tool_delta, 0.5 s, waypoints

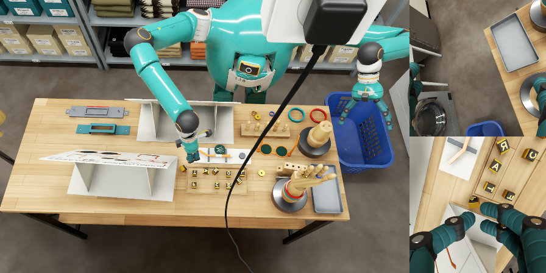R -39 1036 445, 1 100 -2, 40 -2 -92, 5, tips 0 -11 144, 12 11 146, -12 10 145. L 559 896 503, 16 76 -63, -82 46 35, 126, tips 0 75 145, 12 -74 147, -12 -74 147. Base. Camera 2066, 1 89 45, 100 -1 0

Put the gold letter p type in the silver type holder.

R468468476500499485503t500498501i500501501m500501501 L500500499500500500500 B500500500
